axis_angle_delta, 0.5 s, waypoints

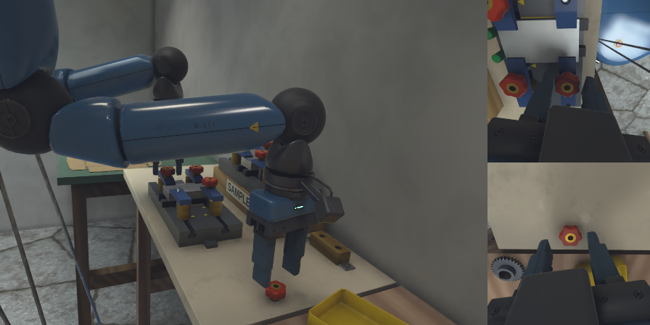R 408 -330 763, 0 0 -100, 98 19 0, 48. L 343 41 808, 0 0 -100, -98 22 0, 39. Base. Camera 141 -702 1046, 45 85 -27, 89 -45 8

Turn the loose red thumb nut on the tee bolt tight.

right position: 0.0 0.0 0.0; rotation: 0.63 0.20 -0.76 0.1
left position: 0.0 0.0 -0.1; rotation: 0.00 0.00 1.00 68.0
base: -0.1 0.0 0.0
